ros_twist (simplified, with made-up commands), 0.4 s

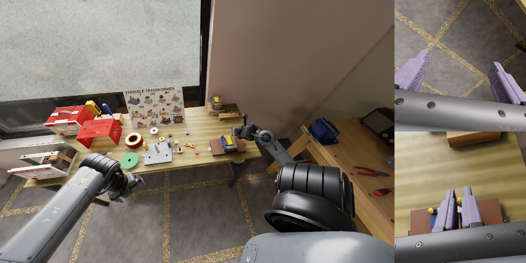R 282 -658 995, 46 -54 -71, -76 -64 0, 12. L 533 -39 1030, 1 -1 -100, -33 -94 1, 94. Base. Head -58 52. Camera 200 -64 1671, 33 -52 -79, -85 -53 0

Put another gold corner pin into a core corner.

right_twist: {linear: {x: 0.001, y: 0.000, z: -0.025}, angular: {x: 0.00, y: 0.00, z: 0.00}}
right_gripper: {position: 0.000}
left_twist: {linear: {x: 0.000, y: 0.000, z: 0.000}, angular: {x: 0.00, y: 0.00, z: 0.00}}
left_gripper: {position: 0.094}
cmd_vel: {linear: {x: 0.000, y: 0.000}, angular: {z: 0.000}}
head: {pan: 0.00, tilt: 0.00}
